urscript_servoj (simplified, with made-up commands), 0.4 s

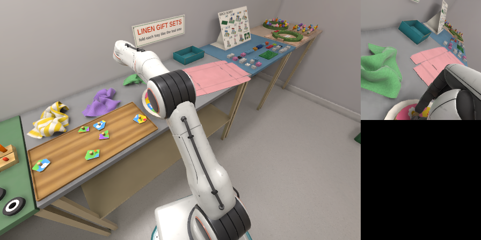R joints -13 39 63 -66 84 63, 797 34 56, 4 -5 -100, 48 -88 6, 0, tips 22 53 176, 23 81 178, 9 64 89, -14 61 80, -31 60 72. Torso joints 357. Base. Camera 18 132 583, 64 -21 -74, -31 -95 0
servoj([-0.2347, 0.6788, 1.1077, -1.1498, 1.4596, 1.0972])
rq_move(255)
set_thumb([0.022, 0.053, 0.176])
set_index([0.023, 0.081, 0.178])
set_middle([0.009, 0.064, 0.089])
set_ring([-0.014, 0.061, 0.080])
set_little([-0.031, 0.060, 0.072])
set_torso([0.357])
set_base([0.000, 0.000, 0.0000])

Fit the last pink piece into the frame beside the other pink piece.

servoj([-0.2352, 0.6733, 1.1279, -1.1462, 1.4414, 1.1086])
set_thumb([0.024, 0.061, 0.174])
set_index([0.023, 0.075, 0.175])
set_ring([-0.015, 0.061, 0.079])
set_little([-0.030, 0.059, 0.072])
set_base([0.000, 0.000, 0.0003])
